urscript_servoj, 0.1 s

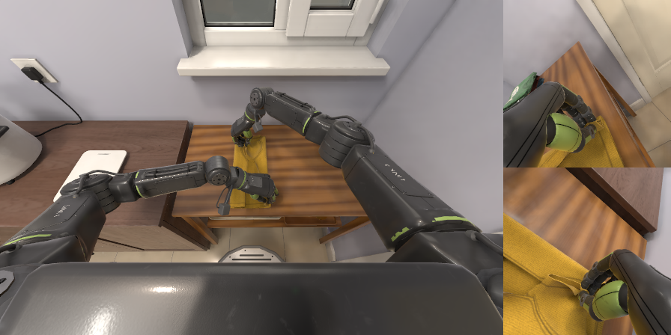R joints 71 2 -80 43 89 -66 -53, 564 27 38, 0 -21 -98, 3 98 -21, 0, tips 16 44 121, 20 59 124, 4 58 124, -12 56 122, -27 58 110. L joints 49 32 -82 111 69 -42 -22, 320 -49 26, 0 -20 -98, 2 98 -20, 0, tips 16 -42 122, 21 -57 125, 4 -56 124, -12 -53 122, -28 -55 110. Torso joints 421. Base. Head 0 57. Camera 93 1 596, 54 0 -84, 0 -100 0
servoj([1.2358, 0.0305, -1.3893, 0.7494, 1.5550, -1.1527, -0.9198]) # right
rq_move(255) # right
set_thumb([0.016, 0.044, 0.121]) # right
set_index([0.020, 0.059, 0.124]) # right
set_middle([0.004, 0.058, 0.124]) # right
set_ring([-0.012, 0.056, 0.122]) # right
set_little([-0.027, 0.058, 0.110]) # right
servoj([0.8551, 0.5658, -1.4340, 1.9357, 1.2017, -0.7253, -0.3866]) # left
rq_move(255) # left
set_thumb([0.016, -0.042, 0.122]) # left
set_index([0.021, -0.057, 0.125]) # left
set_middle([0.004, -0.056, 0.124]) # left
set_ring([-0.012, -0.053, 0.122]) # left
set_little([-0.028, -0.055, 0.110]) # left
set_torso([0.421])
set_base([0.000, 0.000, 0.0000])
set_head([0.0008, 1.0016])

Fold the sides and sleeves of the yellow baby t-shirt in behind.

servoj([1.2469, 0.0498, -1.3848, 0.7813, 1.5551, -1.1668, -0.9038]) # right
set_thumb([0.016, 0.046, 0.120]) # right
set_index([0.021, 0.056, 0.123]) # right
set_ring([-0.012, 0.057, 0.122]) # right
servoj([0.8580, 0.5619, -1.4323, 1.9383, 1.1987, -0.7300, -0.3783]) # left
set_thumb([0.016, -0.048, 0.120]) # left
set_index([0.021, -0.051, 0.123]) # left
set_middle([0.004, -0.055, 0.124]) # left
set_ring([-0.012, -0.052, 0.122]) # left
set_base([0.000, 0.000, 0.0002])
